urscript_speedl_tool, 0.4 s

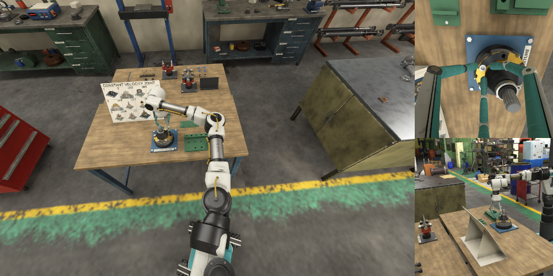R -293 888 680, -4 100 -2, -39 -4 -92, 27, tips 0 -20 199, 17 10 200, -17 10 199. Base. Head -76 56. Camera 988, 0 83 55, 100 0 0

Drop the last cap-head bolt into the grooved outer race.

speedl(in_tool([0.046, -0.002, -0.081, 0.00, 0.00, 0.11]), a=5)
rq_move(209)
set_thumb([0.000, -0.006, 0.002])
set_index([0.004, 0.002, 0.000])
set_middle([-0.004, 0.004, 0.000])
set_base([0.000, 0.000, 0.000])
set_head([0.00, 0.00])
